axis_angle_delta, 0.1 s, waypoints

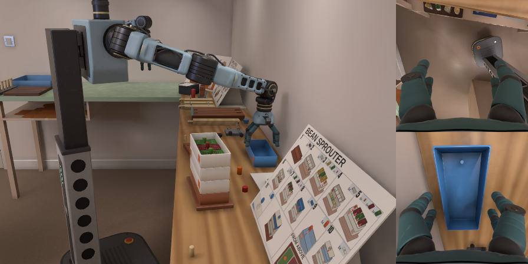R 561 -403 72, 0 0 -100, -89 46 0, 104, tips 19 -60 131, 19 60 131, -19 60 131, -19 -60 131. L 343 309 302, 0 0 -100, -34 -94 0, 112, tips 19 66 131, 19 -66 131, -19 -66 131, -19 66 131. Base. Camera -284 -1367 543, 47 82 -32, 87 -49 1

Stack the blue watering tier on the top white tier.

right position: -0.2 0.2 -2.5; rotation: 0.00 0.57 -0.82 0.8; gripper: 9.8; thumb: 0.0 0.6 0.0; index: 0.0 -0.5 0.0; middle: 0.0 -0.5 0.0; ring: 0.0 0.5 0.0
left position: 0.0 0.1 0.0; rotation: -0.99 0.13 0.00 0.1; index: 0.0 0.0 0.0; middle: 0.0 0.0 0.0
base: 0.0 0.0 0.0
